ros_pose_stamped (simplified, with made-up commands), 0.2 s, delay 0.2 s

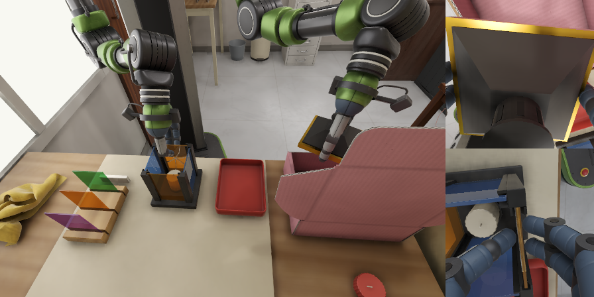R 528 -32 133, -7 2 -100, -94 34 7, 6, tips 0 -12 146, 12 11 147, -12 11 147. L 670 326 200, -1 0 -100, 64 -77 0, 107, tips 0 62 146, 12 -63 147, -12 -63 147. Base. Camera 936 15 547, -66 15 -74, 26 96 -4
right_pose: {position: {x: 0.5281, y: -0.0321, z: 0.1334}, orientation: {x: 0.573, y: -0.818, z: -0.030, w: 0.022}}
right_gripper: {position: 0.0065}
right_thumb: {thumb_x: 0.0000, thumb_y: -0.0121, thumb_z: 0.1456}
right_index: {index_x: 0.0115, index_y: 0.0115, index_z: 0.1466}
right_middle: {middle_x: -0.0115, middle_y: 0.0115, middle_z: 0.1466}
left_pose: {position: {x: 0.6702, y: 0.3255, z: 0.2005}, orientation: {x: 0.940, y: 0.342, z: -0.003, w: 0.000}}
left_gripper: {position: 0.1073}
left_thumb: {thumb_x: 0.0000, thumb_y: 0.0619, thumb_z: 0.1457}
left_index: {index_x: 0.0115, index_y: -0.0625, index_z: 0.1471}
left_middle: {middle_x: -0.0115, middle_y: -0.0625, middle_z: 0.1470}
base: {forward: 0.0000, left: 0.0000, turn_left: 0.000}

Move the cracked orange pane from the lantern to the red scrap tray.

right_pose: {position: {x: 0.5279, y: -0.0322, z: 0.1335}, orientation: {x: 0.573, y: -0.818, z: -0.030, w: 0.022}}
right_gripper: {position: 0.0004}
right_thumb: {thumb_x: 0.0000, thumb_y: -0.0053, thumb_z: 0.1434}
right_index: {index_x: 0.0115, index_y: 0.0057, index_z: 0.1450}
right_middle: {middle_x: -0.0115, middle_y: 0.0057, middle_z: 0.1450}
left_pose: {position: {x: 0.6701, y: 0.3254, z: 0.2015}, orientation: {x: 0.940, y: 0.342, z: -0.003, w: 0.000}}
left_gripper: {position: 0.0924}
left_thumb: {thumb_x: 0.0000, thumb_y: 0.0431, thumb_z: 0.1482}
left_index: {index_x: 0.0115, index_y: -0.0458, index_z: 0.1489}
left_middle: {middle_x: -0.0115, middle_y: -0.0457, middle_z: 0.1488}
base: {forward: 0.0000, left: 0.0001, turn_left: 0.000}
